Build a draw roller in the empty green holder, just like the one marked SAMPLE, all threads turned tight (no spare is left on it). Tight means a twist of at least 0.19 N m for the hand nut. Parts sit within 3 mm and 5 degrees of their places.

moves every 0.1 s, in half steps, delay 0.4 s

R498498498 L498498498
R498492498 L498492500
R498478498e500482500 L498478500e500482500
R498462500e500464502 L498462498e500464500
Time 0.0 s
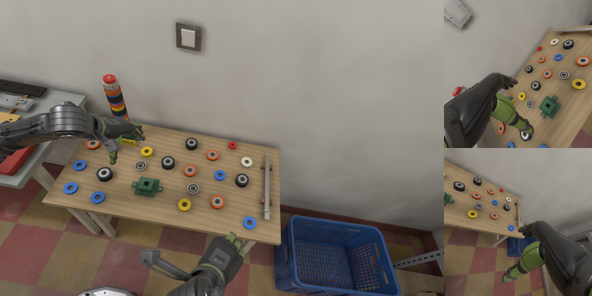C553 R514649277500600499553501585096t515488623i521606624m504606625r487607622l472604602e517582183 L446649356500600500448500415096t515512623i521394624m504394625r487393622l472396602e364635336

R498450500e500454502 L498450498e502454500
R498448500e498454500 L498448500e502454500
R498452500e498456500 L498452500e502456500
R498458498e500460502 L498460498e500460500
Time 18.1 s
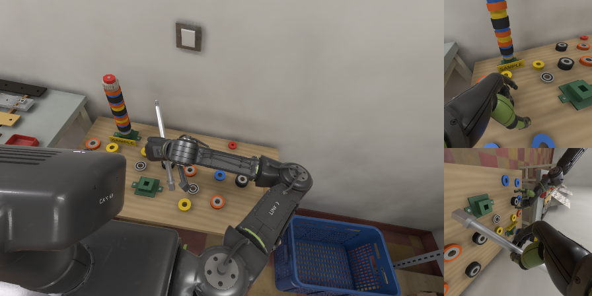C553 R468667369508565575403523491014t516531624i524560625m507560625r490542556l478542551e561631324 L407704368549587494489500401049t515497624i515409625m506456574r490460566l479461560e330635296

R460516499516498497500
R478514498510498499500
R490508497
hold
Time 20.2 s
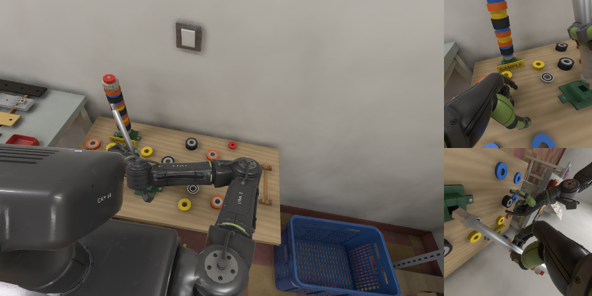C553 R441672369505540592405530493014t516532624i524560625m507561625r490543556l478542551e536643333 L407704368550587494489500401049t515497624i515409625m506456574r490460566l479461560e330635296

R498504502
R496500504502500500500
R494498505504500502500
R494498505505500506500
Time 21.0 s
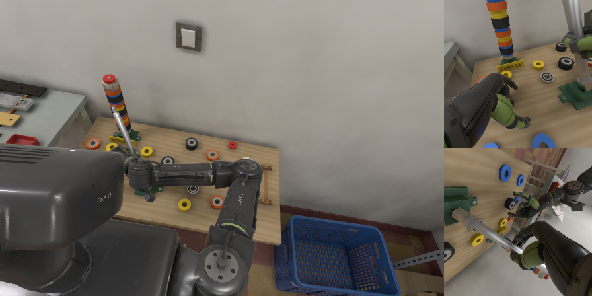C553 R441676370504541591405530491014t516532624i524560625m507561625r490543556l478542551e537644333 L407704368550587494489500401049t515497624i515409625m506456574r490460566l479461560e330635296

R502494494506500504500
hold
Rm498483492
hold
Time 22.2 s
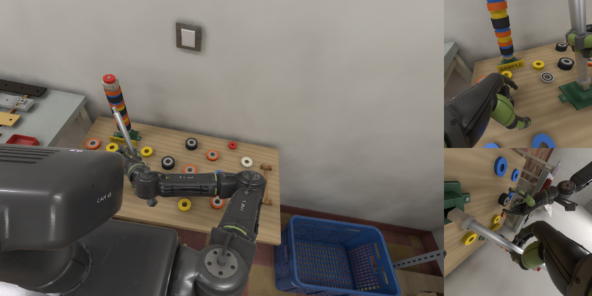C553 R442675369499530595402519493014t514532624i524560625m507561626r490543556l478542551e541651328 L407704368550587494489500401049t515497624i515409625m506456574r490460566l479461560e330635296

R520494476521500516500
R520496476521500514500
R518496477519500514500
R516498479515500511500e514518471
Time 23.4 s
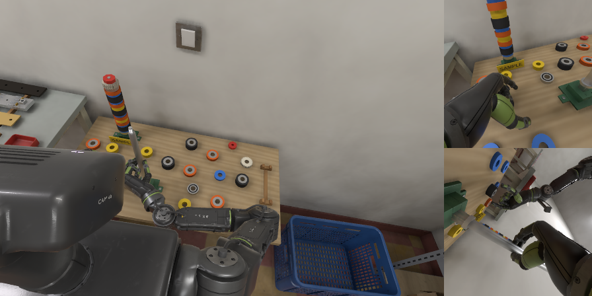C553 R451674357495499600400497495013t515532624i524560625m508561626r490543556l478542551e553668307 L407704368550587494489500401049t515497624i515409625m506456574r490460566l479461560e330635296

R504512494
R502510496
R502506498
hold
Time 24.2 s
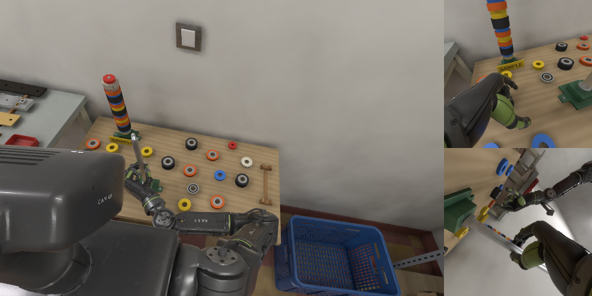C553 R452678356497499600400499497013t516532624i524560625m509560625r490543556l478542551e553670305 L407704368550587494489500401049t515497624i515409625m506456574r490460566l479461560e330635296

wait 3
R502498498t501526490i498486495m497484492 L496492502500496500500
R502502498t500511497i499494498m498493497 L487488507500490500500
Rt500499500i500501500m500501500 L475486516500482500500
R502502496t500498500i499503500m501503500 L466490521500476500500
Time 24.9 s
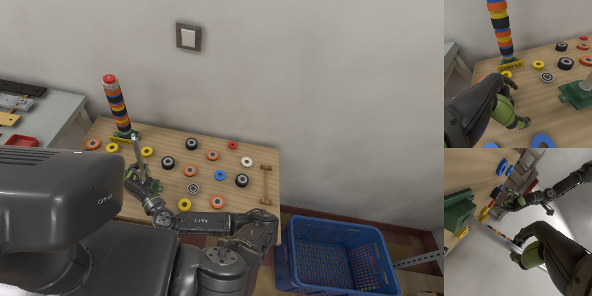C553 R452678356497499600400499497013t516532624i524560625m508560626r490543556l478542551e553670305 L407704368550587494489500401049t515497624i515409625m506456574r490460566l479461560e330635296

R503500486498500500500t500496500i500505500m501505500 L464498523500474500500
R506500474t500487499i500514499m500515499r500499502l500499503 L468504521500476500500
R517500461494500500500t500477500i500524499m499524499r500498506 L477508516500484500500
R530500456488500499500t500481500i499520500m499519500r500499505l501498506 L487510509500490502500
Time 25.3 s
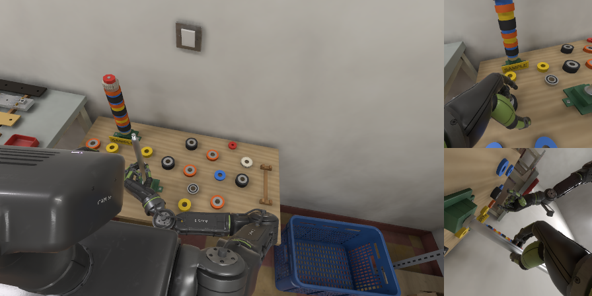C553 R452678356497499600400499497016t516530624i524561626m508561626r490543556l478542551e553670305 L404702370550587498496500400049t515497624i515409625m506456574r490460566l479461560e330633295

R545500468480500498500t499489500i499511500m498510500r500499503 L496506502
R559502489474500498500r500500502l500500503e555456491 L500502500
R565504509468500499500r500500502l500500502e562438499
R564504521464500499500r500500502l500500502e560428503
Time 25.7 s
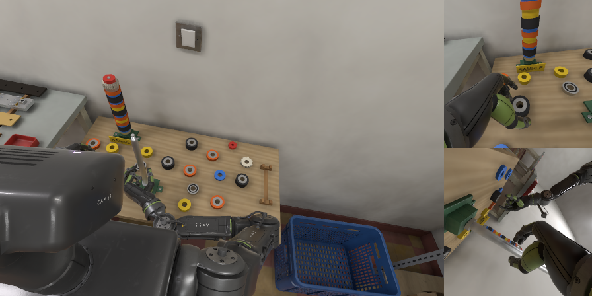C553 R453679351497501600400499497043t516518624i524576625m508576625r490541559l478541553e555670302 L397703375550586506513500401049t515497624i515409625m506456574r490460566l479461560e330634294

R560504527462500499500r500500502
R556504529462500497500r500500502
R550504528462502497500
R542504526462502499500
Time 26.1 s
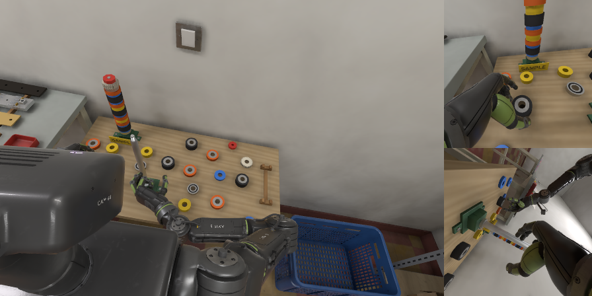C553 R465680348496520598400499496065t515507624i523586625m506586625r490541563l478540558e566662299 L396704376549587507515500401049t515497624i515409625m506456574r490460566l479461560e330635294

R536506523460502499500r500499501
R532506523460504499500
R529504518462506499500
R525506516462506501500
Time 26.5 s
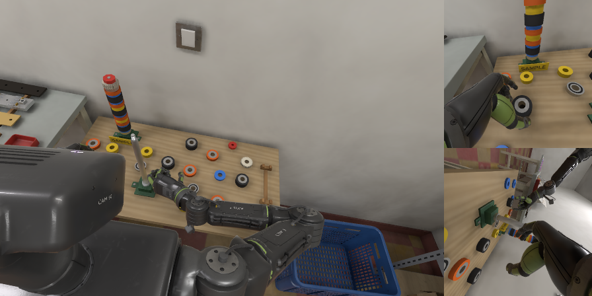C553 R477683353497547588400500497065t515507624i523587625m506586625r490541565l478539559e576646301 L396704376549587507515500401049t515497624i515409625m506456574r490460566l479461560e330635294

R521506514460508501500
R517508511460508501500e487436531
R515508509462508501500
R513508507464510501500
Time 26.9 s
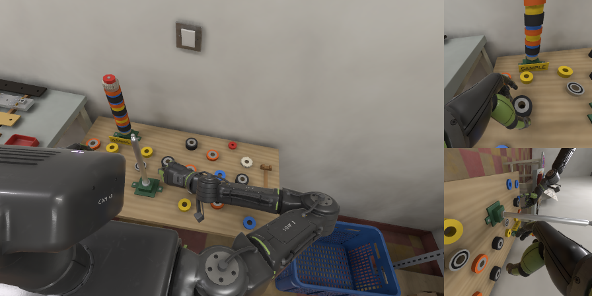C553 R484685358500570572400500499065t515507624i523587625m506586625r490540566l478539559e579632305 L396704376549587507515500401049t515497624i515409625m506456574r490460566l479461560e330635294

R512508503462510503500
R510508503462510503500
R510510503464512503500
R508512501463512505500
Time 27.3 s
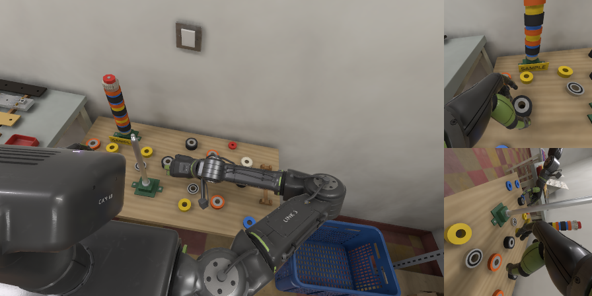C553 R488688360503587549400500505065t515507624i523587625m506586625r490540566l478539559e577619310 L396704376549587507515500401049t515497624i515409625m506456574r490460566l479461560e330635294

R508512499463512505500
R508512499463512507500
R510516499463512509500
R510518499465512509500
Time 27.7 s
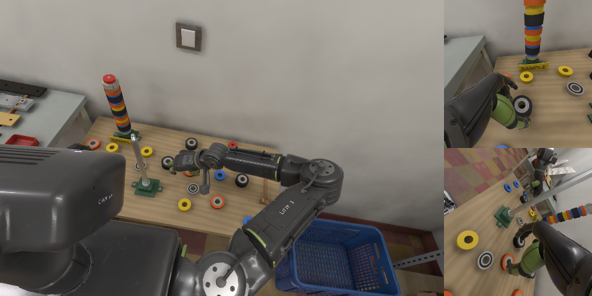C553 R490691360504597523401501513065t515507624i523587625m506586625r490540566l478539559e573612315 L396704376549587507515500401049t515497624i515409625m506456574r490460566l479461560e330635294

R512520499465512509500
R514524499465512509500
R516530497465512509500
R518532497467512509500
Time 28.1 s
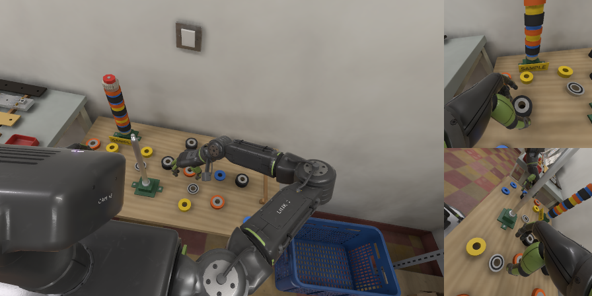C553 R492694360500600495402501521065t515507624i523587625m506586625r490540566l478539559e572617317 L396704376549587507515500401049t515497624i515409625m506456574r490460566l479461560e330635294

R518532499471510510500e488534505
R518532499477506508500e485530507
R514524499483504507500
R510516499490504503500
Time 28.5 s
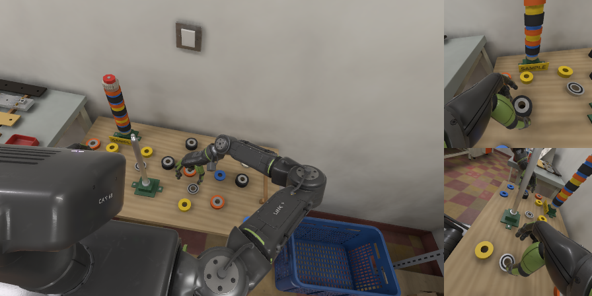C553 R494700359491595470405501530065t515507624i523587625m506586625r490540566l478539559e570625318 L396704376549587507515500401049t515497624i515409625m506456574r490460566l479461560e330635294

R506508499496502502500
hold
hold
hold
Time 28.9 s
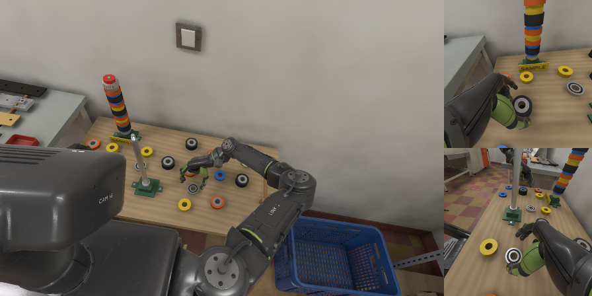C553 R497706358483587454406501535065t515507624i523587625m506586625r490540566l478539559e567632319 L396704376549587507515500401049t515497624i515409625m506456574r490460566l479461560e330635294

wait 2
R502500498
L502496496
hold
L502498498
hold
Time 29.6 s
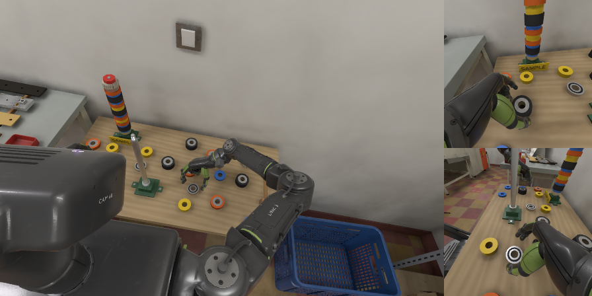C553 R498707358482586452407501536065t515507624i523587625m506586625r490540566l478539559e567633319 L396704376549587507515500401049t515497624i515409625m506456574r490460566l479461560e330635294

Ri500501501m500499500
Rt500496501i498506501m499487496
Rt500489501i495512500m499466479
Rt501484500i494515499m500461461
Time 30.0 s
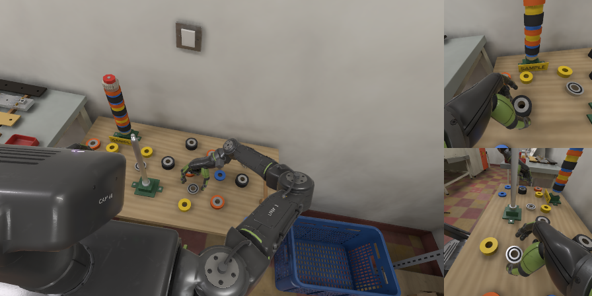C553 R498708358482586452407501536065t515507624i523587625m506586625r490540566l478539559e567634319 L396704376549587507515500401049t515497624i515409625m506456574r490460566l479461560e330635294

Rt501486498i494513498m500473460
Rm501490474
Rt500497499m501499488
Rm500500493
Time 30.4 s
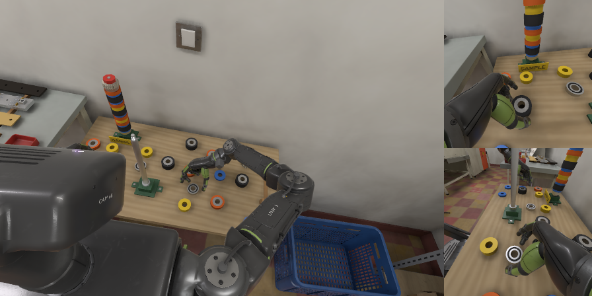C553 R498708358482586452407501536064t515499625i520596626m505561612r490540566l478539559e567634319 L396704376549587507515500401049t515497624i515409625m506456574r490460566l479461560e330635294

Rm500500496
hold
hold
hold
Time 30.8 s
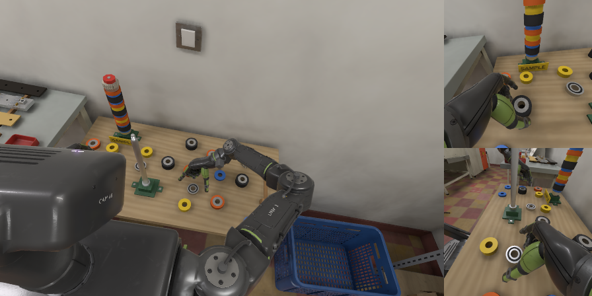C553 R498708358482586452407501536071t515488623i516604624m506544577r490540566l478539559e567634319 L396704376549587507515500401049t515497624i515409625m506456574r490460566l479461560e330635294

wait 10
R500500500t500504501i500498501
R500504500t500509501i500495501
R500506498t500509501
R502510498t500507500i500494500
R502514498t499506500i499494500
R502518498t499506500i499495500
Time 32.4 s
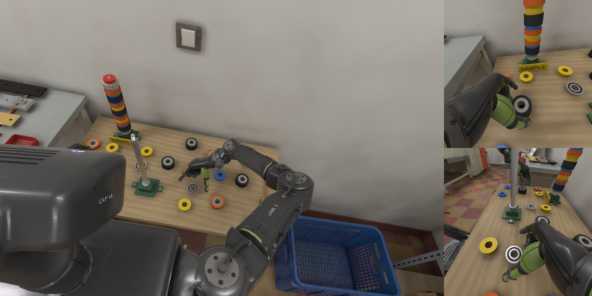C553 R498708358482586452407501536068t515490624i516603625m506544574r490540566l478539559e567634319 L396704376549587507515500401049t515497624i515409625m506456574r490460566l479461560e330635294

R502518500t500506500i500494500
R500516498t500506500i500495500
R500512498t500506500i500495500
R500508498t500505500i500495500
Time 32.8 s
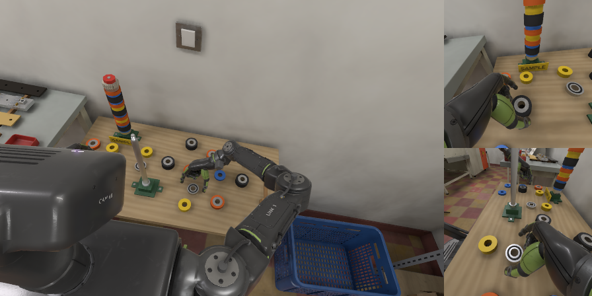C553 R498711358482586452407501536054t515500624i515595625m506544574r490540566l478539559e566635319 L396704376549587507515500401049t515497624i515409625m506456574r490460566l479461560e330635294

R500504498t500505500i500495500
R500502498t500505500i500495500
Rt500504500i500495500
R502500498t500503500i500495500
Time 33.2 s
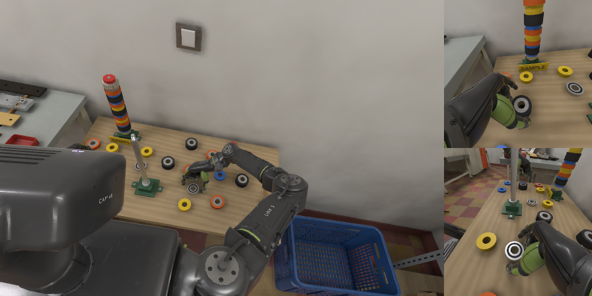C553 R498714358482586452407501536043t515507624i515588625m506544574r490540566l478539559e565638319 L396704376549587507515500401049t515497624i515409625m506456574r490460566l479461560e330635294

Rt500503500i500495500
Rt500503500i500495500
Rt500503500i500495500
Rt500504500i500495500
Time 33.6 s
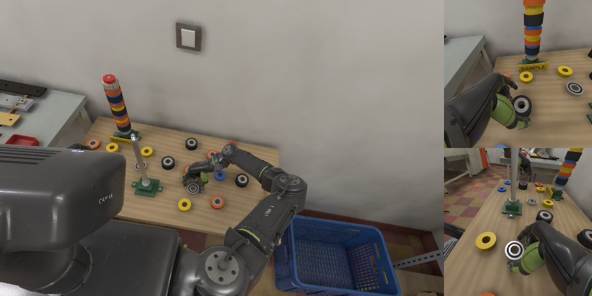C553 R498715358482586452407501536035t515513624i515582625m506544574r490540566l478539559e564638319 L396704376549587507515500401049t515497624i515409625m506456574r490460566l479461560e330635294

Rt500504500i500495500
Rt500499500i500495500
Rt500503500i500497500
Rt501509499i501492499m500500498r500501498l501500499
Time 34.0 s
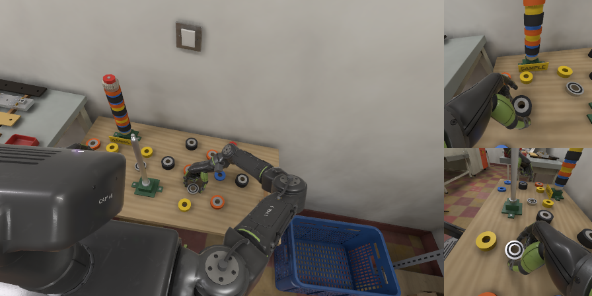C553 R498715358482586452407501536029t515515624i515576625m506543574r490540566l478539559e564639319 L396704376549587507515500401049t515497624i515409625m506456574r490460566l479461560e330635294

Rt501516498i501488497m500500497r500500497l501500497
Ri501487497m500500497r500500497
Rt501516498i501485497m500500497r500500497
Rt501516497i502485497m500500497r500500497l500500498
Rm500500497r500500497l501501498
Rm500500497r500500497l500501498
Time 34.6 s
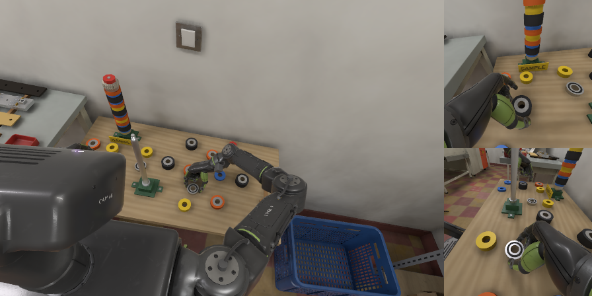C553 R498715358482586452407501536026t515517624i515573625m506543572r490540564l479539557e564638319 L396704376549587507515500401049t515497624i515409625m506456574r490460566l479461560e330635294

hold
R500496498m500500497r500501497l500500498
R500486498
R500470500500502500500m500500497l500501498e508476503
R496444500500504500500
R490422499500506500500m500501498r500501499l500501499
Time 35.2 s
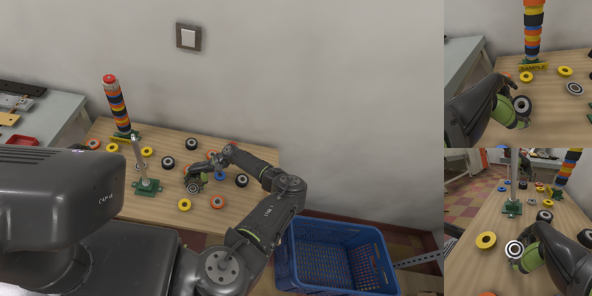C553 R498715358482586452407501536025t515518624i515573625m506544567r490540559l479540554e564638319 L396704376549587507515500401049t515497624i515409625m506456574r490460566l479461560e330635294

R482404499500510500500
R476396498500512500500e523440490
R472394496500514500500m500501500r499501499e519436492
R470396496500516500500e515440491
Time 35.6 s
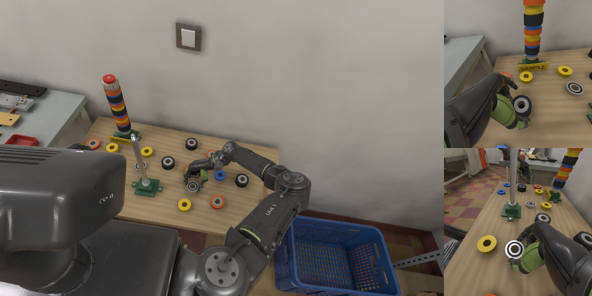C553 R497709358482586452407501537025t515518624i515573625m506544564r490541557l478541552e566634319 L396704376549587507515500401049t515497624i515409625m506456574r490460566l479461560e330635294

R466396497500516502500e511446493
R466398497500516502500e504446494
R464398497500518500500e500442496
R464398497498518500500e496438496
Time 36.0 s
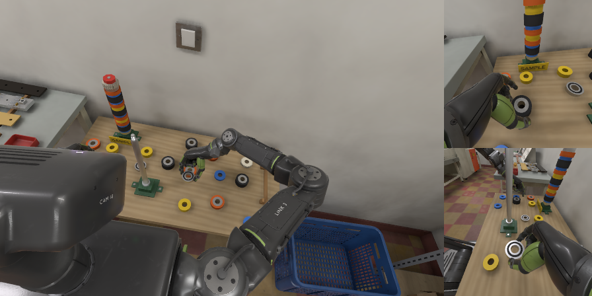C553 R492688358478586455411501545026t515518624i515573625m506545563r490542556l478542551e571622317 L396704376549587507515500401049t515497624i515409625m506456574r490460566l479461560e330635294

R462396497500518500500e490434497
R460400495500518500500e486434497
R456400496500518502500e482436499
R450406496500518502500e474436502
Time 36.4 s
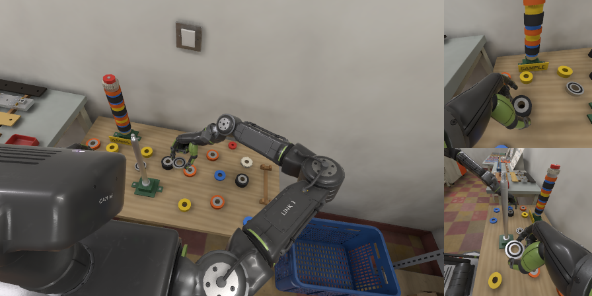C553 R485666358472586458417501556026t515518624i515573625m506545563r490542556l478542551e572609315 L396704376549587507515500401049t515497624i515409625m506456574r490460566l479461560e330635294

R440418495500518500500e461434507
R430430494500516500500e451434510
R430454496500514500500e449444514
R436476497500510500500e451456514
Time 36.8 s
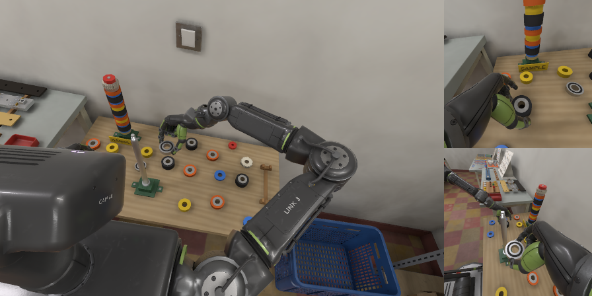C553 R475644359467586462426501567026t515518624i515573625m506545563r490542556l478542551e570595315 L396704376549587507515500401049t515497624i515409625m506456574r490460566l479461560e330635294

R454492496500506502500
R474498496500504502500
R490498497
hold
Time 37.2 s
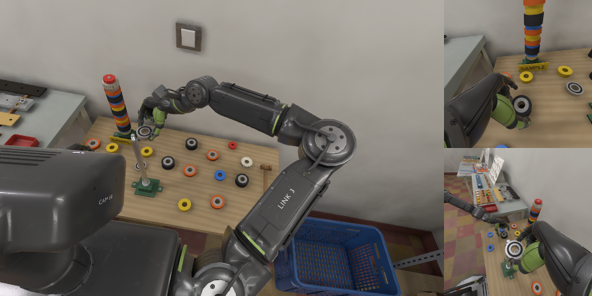C553 R461630358463587467435501576026t515518624i515573625m506545563r490542556l478542551e560581317 L396704376549587507515500401049t515497624i515409625m506456574r490460566l479461560e330635294

hold
hold
R502510498
R502524498500498500500
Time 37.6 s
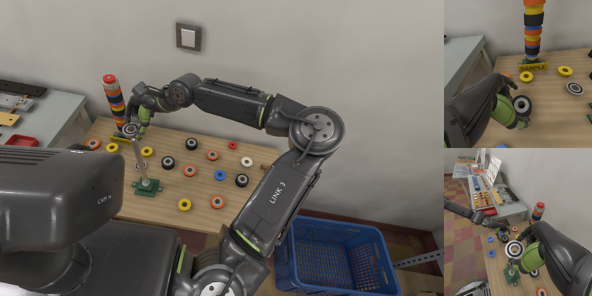C553 R453629358461586468437501578026t515518624i515573625m506545563r490542556l478542551e554577319 L396704376549587507515500401049t515497624i515409625m506456574r490460566l479461560e330635294

R502534496500494500500
R502542498502492500500
R500554498502488500500
R500566498500486500500e496546528
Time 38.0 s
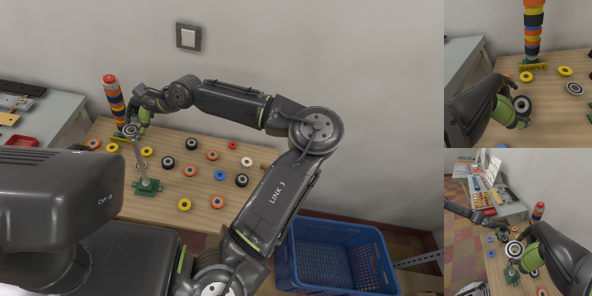C553 R453631358461586468437501578026t515518624i515573625m506545563r490542556l478542551e554578319 L396704376549587507515500401049t515497624i515409625m506456574r490460566l479461560e330635294

R500584500500482500500e493560532
R500600500500478500500e493580534
R500610498500476500500e491596533
R500608498500474500500e486596529
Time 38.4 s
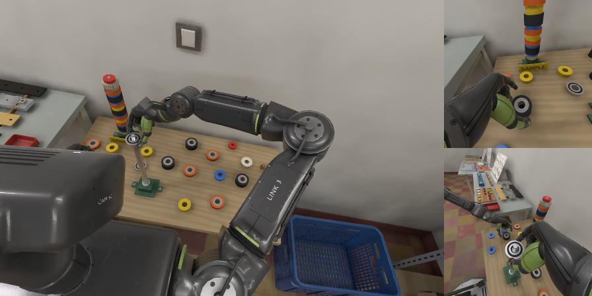C553 R453642358464587465431501573026t515518624i515573625m506545563r490542556l478542551e555584323 L396704376549587507515500401049t515497624i515409625m506456574r490460566l479461560e330635294

R500608498500476500500e482594523
R500610498500476500500e479592516
R500608498502478500500e471590514
R500606498502480502500e469590507
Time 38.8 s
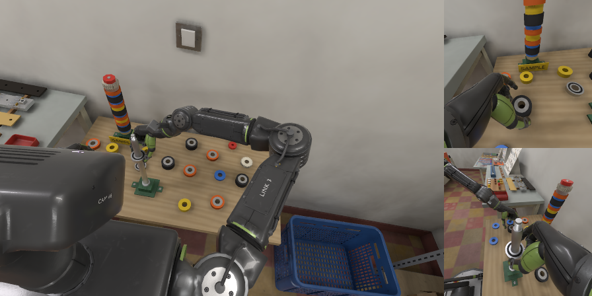C553 R453664358470586459420501560026t515518624i515573625m506545563r490542556l478542551e553601330 L396704376549587507515500401049t515497624i515409625m506456574r490460566l479461560e330635294

R500590498502482502500e470574504
R502576498500486500500
R500550498500490500500
R500530496
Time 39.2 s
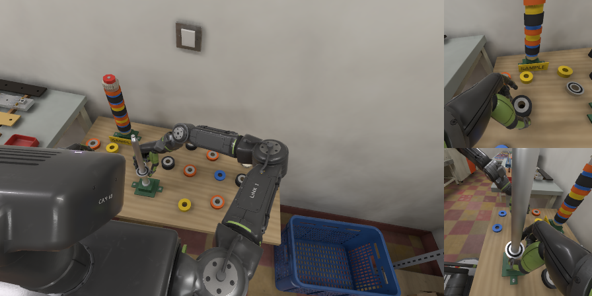C553 R453688358478586454411501545026t515518624i515573625m506545563r490542556l478542551e548621334 L396704376549587507515500401049t515497624i515409625m506456574r490460566l479461560e330635294

R502512496502498500500
hold
hold
Rt502511499i501488498
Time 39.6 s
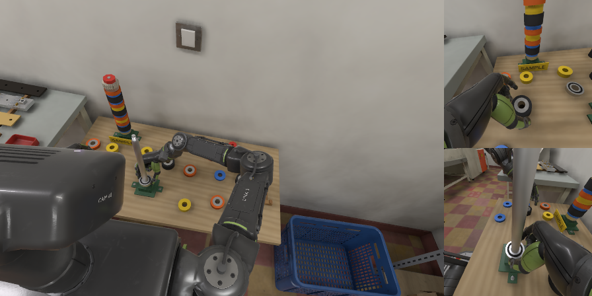C553 R452703358482586452407500536026t514518624i515573625m506545563r490542556l478542551e543635334 L396704376549587507515500401049t515497624i515409625m506456574r490460566l479461560e330635294

Rt500504500i500496500
Rt500499500i500501500
Rt500497500i500503500
R507498509t500495500i500504500
R514496525t501486500i501515500m500499505r500500503l500499501
R524494550t501489500m500498507r500499504l501498505
R534490571500502500500i500508500m500498507r500498507l500499504e477502508
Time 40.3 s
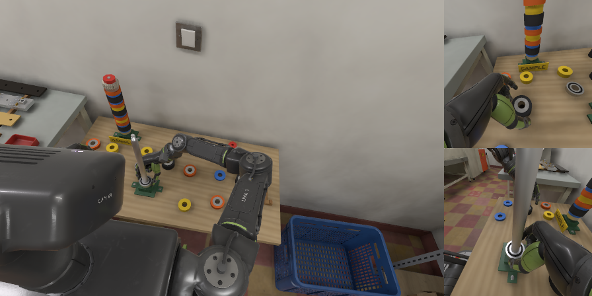C553 R453704358482586453406500535027t514518624i515575626m506545563r490542556l478542551e542636334 L396704376549587507515500401049t515497624i515409625m506456574r490460566l479461560e330635294

R549486584500506500500m500500506r500500504l500499503e477498508
R563482584500510500500m500500504r500500504l500500502e485496507
R577480569500516500500m500500503r500500502
R588476551500524500500r500500502l501500502
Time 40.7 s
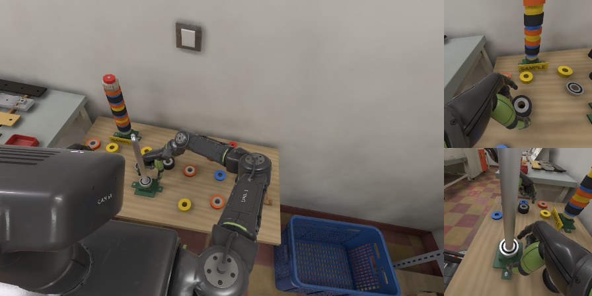C553 R455704363482586453407500536044t515507625i515588626m506544567r490542558l478540553e541637334 L396704376549587507515500401049t515497624i515409625m506456574r490460566l479461560e330635294

R598474524500530500500r500500502
R604476501502534498500l500500502e600474456
R604480483502538498500r500499501e607468445
R601486472500538500500l500500501e600474434
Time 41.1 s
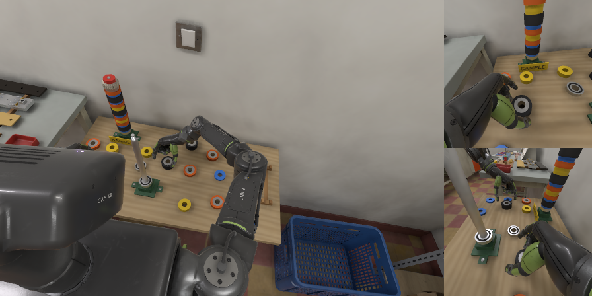C553 R468701381479586453410501543047t515504624i515589626m506543573r490541564l478540557e539636335 L396704376549587507515500401049t515497624i515409625m506456574r490460566l479461560e330635294

R599496468500538500500e590478427
R601504470500538500500l501499501e579484424
R603518472500538500500e564494427
R600530478500534500500e550502432
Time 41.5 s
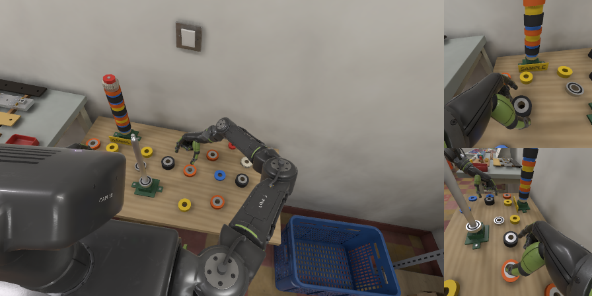C553 R490696383469587461423501564047t515504624i515589626m506543574r490541566l478540559e559631325 L397704376549587507515500401049t515497624i515409625m506456574r490460566l479461560e330635294

R585538487500526500500e530512452
R565538495500520500500
R542530501500512500500
R524520502500506500500
